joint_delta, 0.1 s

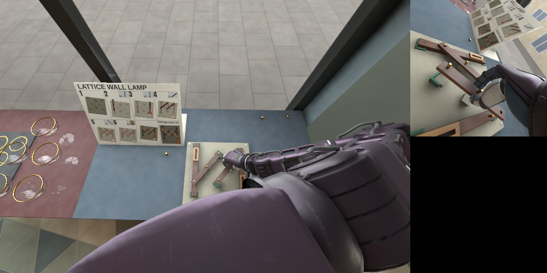R joints 8 69 -76 121 -18 -35 74, 257 -199 77, 0 0 -100, 88 47 0, 19, tips 13 24 104, 20 56 105, 5 56 105, -8 35 51, -18 34 46. Torso joints 847. Base. Head -22 63. Camera 108 -28 748, 42 -17 -89, -38 -92 0

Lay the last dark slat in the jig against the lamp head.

R476485515468463510533485t500504499i500498500m500498499r500500500l500500500
